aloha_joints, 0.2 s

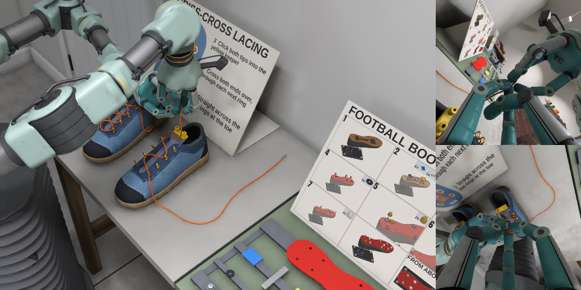R joints 117 0 -102 47 -92 113 -54, 579 38 238, 1 17 -98, -42 -89 -16, 11, tips 0 -13 147, 12 7 146, -11 7 147. L joints 91 51 -100 117 -46 -21 -38, 574 55 220, 59 -80 8, -6 6 100, 10, tips 0 -28 102, 4 -2 144, -6 -2 144. Torso joints 204. Base. Camera 543 -878 1000, 9 71 -70, 99 -13 0
[1.586, 0.891, -1.750, 2.043, -0.801, -0.371, -0.665, 0.07, 0.000, -0.028, 0.102, 0.004, -0.002, 0.144, -0.006, -0.002, 0.144, 2.048, -0.006, -1.783, 0.821, -1.611, 1.965, -0.949, 0.08, 0.000, -0.013, 0.147, 0.012, 0.007, 0.146, -0.011, 0.007, 0.147, 0.204, 0.000, 0.000, 0.000]

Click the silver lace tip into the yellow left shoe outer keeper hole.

[1.586, 0.891, -1.749, 2.043, -0.801, -0.371, -0.665, 0.12, 0.000, -0.029, 0.102, -0.010, -0.001, 0.136, 0.011, 0.000, 0.134, 2.023, 0.041, -1.732, 0.859, -1.577, 1.921, -1.061, 0.08, 0.000, -0.013, 0.147, 0.012, 0.007, 0.146, -0.012, 0.006, 0.147, 0.204, 0.000, 0.000, -0.001]
